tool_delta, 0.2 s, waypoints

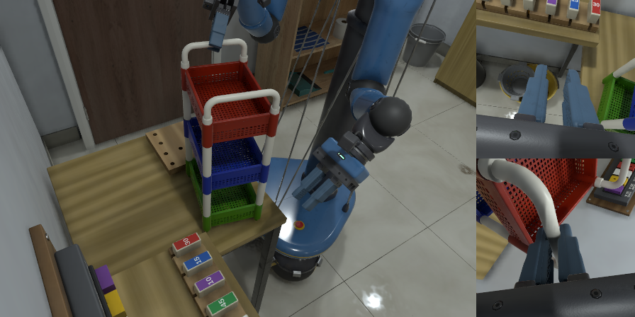R -25 415 756, -17 59 -79, 20 -77 -61, 12. L 167 567 447, -65 64 -40, -53 0 85, 21. Base. Camera 1582, 5 72 70, 100 -6 0

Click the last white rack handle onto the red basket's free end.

R502493507504502499488 L501499502500500500500 B500500500
